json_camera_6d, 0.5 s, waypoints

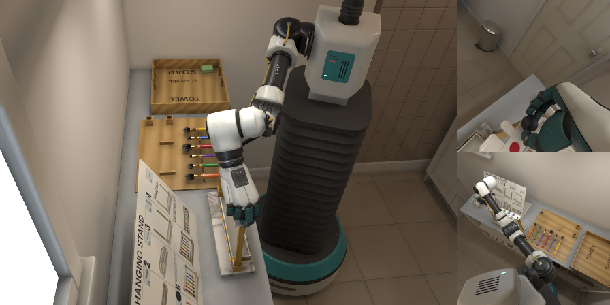R 34 149 956, -6 73 68, 42 64 -64, 24, tips 15 27 124, 24 66 126, 6 65 126, -9 40 64, -21 39 57. Base. Camera 1016, 6 -73 -68
{"arm": {"position": [0.034, 0.149, 0.956], "rotation": [0.906, -0.247, 0.344, 0.419, 0.640, -0.645], "gripper": 0.024, "thumb": [0.015, 0.027, 0.124], "index": [0.024, 0.066, 0.126], "middle": [0.006, 0.065, 0.126], "ring": [-0.009, 0.040, 0.064], "little": [-0.021, 0.039, 0.057]}, "base": [0.000, 0.000, 0.000]}

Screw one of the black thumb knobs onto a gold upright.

{"arm": {"position": [0.038, 0.149, 0.956], "rotation": [0.790, 0.448, -0.419, -0.611, 0.518, -0.599], "gripper": 0.006, "thumb": [0.017, 0.042, 0.120], "index": [0.023, 0.057, 0.124], "middle": [0.006, 0.057, 0.122], "ring": [-0.010, 0.040, 0.063], "little": [-0.021, 0.040, 0.057]}, "base": [0.000, 0.000, 0.000]}
